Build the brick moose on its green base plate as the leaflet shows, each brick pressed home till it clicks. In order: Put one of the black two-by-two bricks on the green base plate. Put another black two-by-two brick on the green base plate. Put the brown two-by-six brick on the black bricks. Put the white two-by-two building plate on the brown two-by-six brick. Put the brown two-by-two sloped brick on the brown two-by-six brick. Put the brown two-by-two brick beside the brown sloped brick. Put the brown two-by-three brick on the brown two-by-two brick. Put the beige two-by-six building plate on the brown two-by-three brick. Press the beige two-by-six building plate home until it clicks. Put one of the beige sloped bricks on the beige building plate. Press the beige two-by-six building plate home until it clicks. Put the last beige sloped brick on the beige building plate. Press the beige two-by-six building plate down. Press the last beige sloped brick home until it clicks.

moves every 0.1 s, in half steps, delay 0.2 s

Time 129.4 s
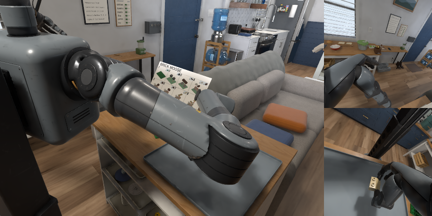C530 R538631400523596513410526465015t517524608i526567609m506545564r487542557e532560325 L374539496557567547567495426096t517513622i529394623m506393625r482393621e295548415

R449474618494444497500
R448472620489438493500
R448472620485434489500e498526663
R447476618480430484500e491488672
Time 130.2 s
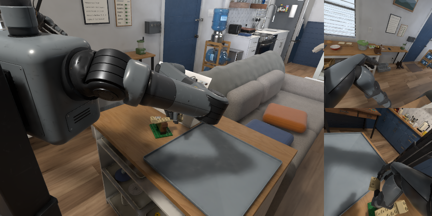C530 R516622450521597512480517404015t517525608i526567609m506545564r487542557e532563390 L374539496557567547567495426096t517513622i529394623m506393625r482393621e295548415

R480524542487468489500e460480564
R490524521493482495500e475488535
R497520506e489492515
R500512500502498500500
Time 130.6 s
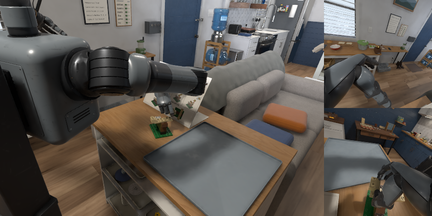C530 R510626463529596507512504401015t517525608i526567609m506545564r487542557e523558407 L374539496557567547567495426096t517513622i529394623m506393625r482393621e295548415

hold
hold
hold
hold
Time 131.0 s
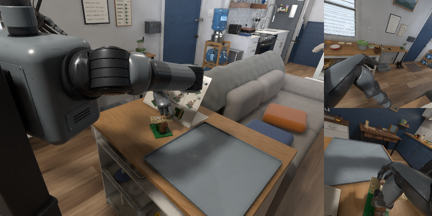C530 R510628463529595508514504401015t517525608i526567609m506545564r487542557e522557407 L374539496557567547567495426096t517513622i529394623m506393625r482393621e295548415

hold
R502506500502502500500
R504512498502504500500e502494500
R504516498502504500500e500488504
R504516500e499490506
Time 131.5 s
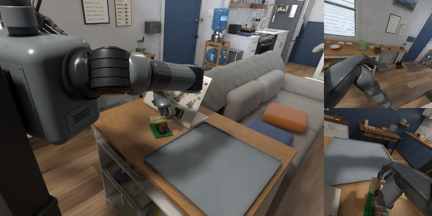C530 R510629463529595508512505401015t517525608i526567609m506545564r487542557e522557407 L374539496557567547567495426096t517513622i529394623m506393625r482393621e295548415

R502514500e498492504
R500508500e498494504
Re498494504
hold
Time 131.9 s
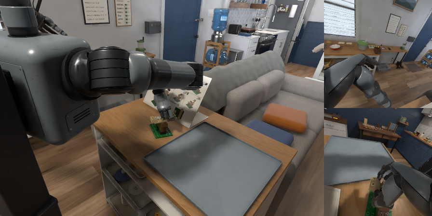C530 R511632463529595509511506401015t517525608i526567609m506545564r487542557e522555408 L374539496557567547567495426096t517513622i529394623m506393625r482393621e295548415

hold
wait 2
R500504500
R500506500e498490504
R500506500
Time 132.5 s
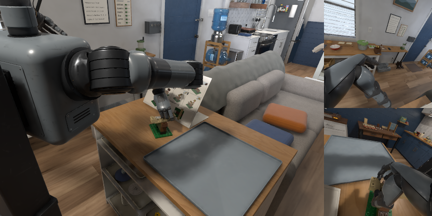C530 R511632463529595509511506401015t517525608i526567609m506545564r487542557e522555408 L374539496557567547567495426096t517513622i529394623m506393625r482393621e295548415

hold
hold
hold
Re498492504
R500506498
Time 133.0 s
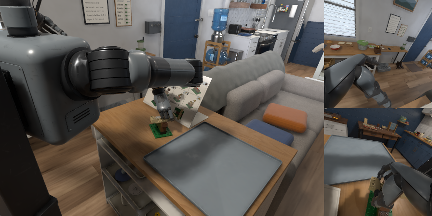C530 R511633463529595509511506401015t517525607i526567609m506545564r487542557e522553409 L374539496557567547567495426096t517513622i529394623m506393625r482393621e295548415

hold
hold
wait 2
Re498490504
R502504500
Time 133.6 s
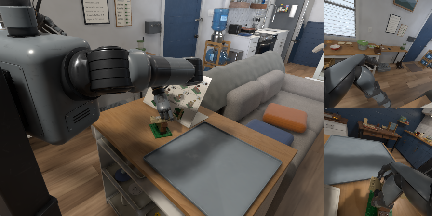C530 R511633463529595509511506401015t517525607i526567609m506545564r487542557e522552409 L374539496557567547567495426096t517513622i529394623m506393625r482393621e295548415

hold
hold
hold
R500504500
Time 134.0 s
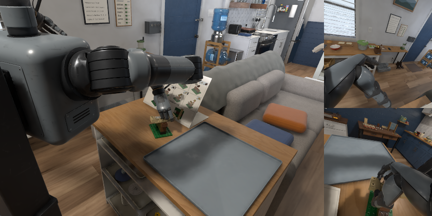C530 R511633463529595509511506401015t517525607i526567609m506545564r487542557e522551410 L374539496557567547567495426096t517513622i529394623m506393625r482393621e295548415

R500506500
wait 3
R500502500t501503499i500496498
R500500500t499500500i500499500
Rt500499500i500501500
Rt500498500i500502500
R500496500t500497500i500502500
R500490500t500496500i500503500
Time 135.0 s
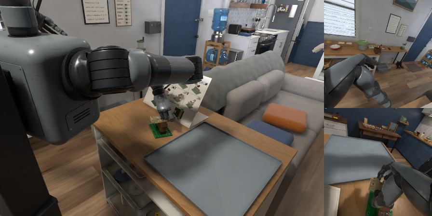C530 R511633463529595509511506401016t517524608i526568609m506545564r487542557e521551410 L374539496557567547567495426096t517513622i529394623m506393625r482393621e295548415

R502480500t500492500i501507500m500499504r500499504e502476504
R502472498t500495500m500500506r500499505e506462499
R508466495504502502500m500500506r500500506e513464493
R519466488507506505500m500500506r500499506
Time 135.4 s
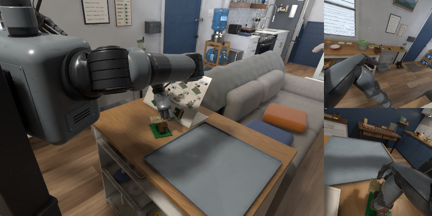C530 R511630463529595509511506401024t517518608i526573609m506544565r487542558e522549410 L374539496557567547567495426096t517513622i529394623m506393625r482393621e295548415

R541468470509510509500m500500505r500499505
R564474453513516511500m500499504
R586488439515522513500m500500503
R603500427516528515500r500500501
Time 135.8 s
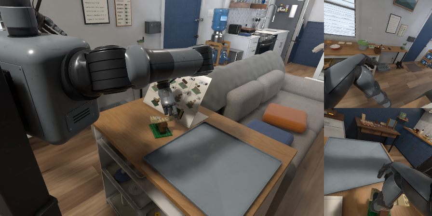C530 R519623457525596514503514401027t517516608i527576609m506544573r487540566e531540400 L374539496557567547567495426096t517513622i529394623m506393625r482393621e295548415

R609510423513530513500
R607516423507530509500
R596516432503528508500
R579516444501524508500
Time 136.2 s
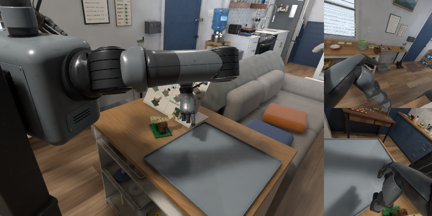C530 R542624441520596518480522405027t517516608i527576609m506544575r487540567e540537378 L374539496557567547567495426096t517513622i529394623m506393625r482393621e295548415

R556512460500518504500
R536508476500510502500
R517502488
R504500498500502500500
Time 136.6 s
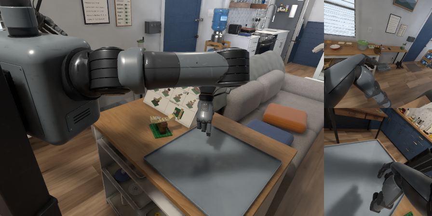C530 R554627432518597517467522408027t517516608i527576609m506544575r487540567e542536371 L374539496557567547567495426096t517513622i529394623m506393625r482393621e295548415

hold
hold
R492494503498498500500
R482488506498494500500
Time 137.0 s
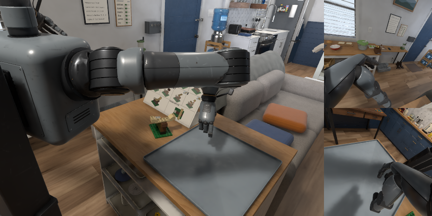C530 R556627431518597517465522409027t517516608i527576609m506544575r487540567e542536370 L374539496557567547567495426096t517513622i529394623m506393625r482393621e295548415

R463484516500490500500
R442480524500484500500
R417480534498478500500e495496531
R399484540496474500500e491496547
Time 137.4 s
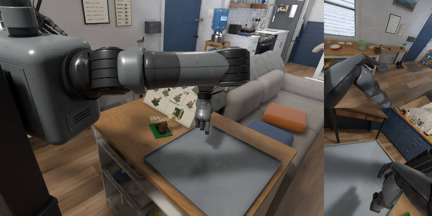C530 R550625434517597517470522407027t517516608i527576609m506544575r487540567e542536371 L374539496557567547567495426096t517513622i529394623m506393625r482393621e295548415

R390488545492470503500
R388492547488470505500
R392498547485470510500
R398504544481472512500
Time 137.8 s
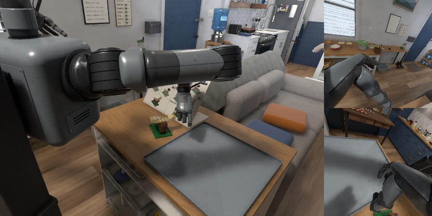C530 R525621444512598515493516402027t517516608i527576609m506544575r487540567e539537384 L374539496557567547567495426096t517513622i529394623m506393625r482393621e295548416

R413510539481476512500
R431514531485482512500
R458512518491488507500
R479510508494494505500
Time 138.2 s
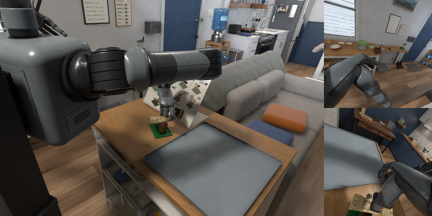C530 R507623451502600504509504400027t517516608i527576609m506544575r487540567e532542397 L374539496557567547567495426096t517513622i529394623m506393625r482393621e295548415

R492506503
Re496498504
R502500500500500500500
hold
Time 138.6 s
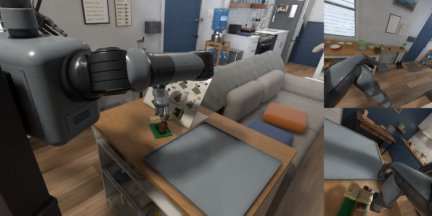C530 R502624453500600500513500401027t517516608i527576609m506544575r487540567e528545403 L374539496557567547567495426096t517513622i529394623m506393625r482393621e295548415

hold
hold
hold
R500510498
R500522498
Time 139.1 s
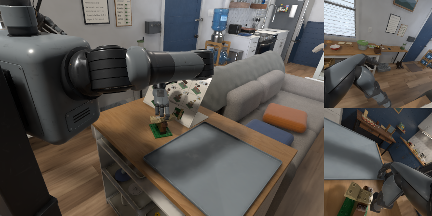C530 R502624453500600500513500401027t517516608i527576609m506544575r487540567e528544403 L374539496557567547567495426096t517513622i529394623m506393625r482393621e295548415

R500528500
R500528500
R500526500
R500522500
